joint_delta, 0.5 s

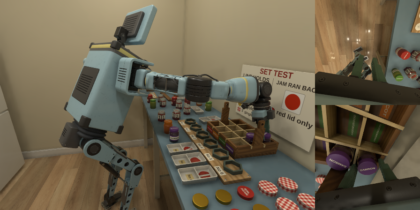R joints 105 85 -79 65 -104 81 73, 403 -768 84, -2 -27 -96, 100 -2 -1, 55. L joints 121 75 -65 137 110 -107 114, 329 312 224, -1 0 -100, 75 -66 -1, 22. Torso joints 369. Base. Camera -410 -960 460, 62 72 -32, 76 -65 -1

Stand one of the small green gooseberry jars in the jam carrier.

R541504556612459585488513 B500500500
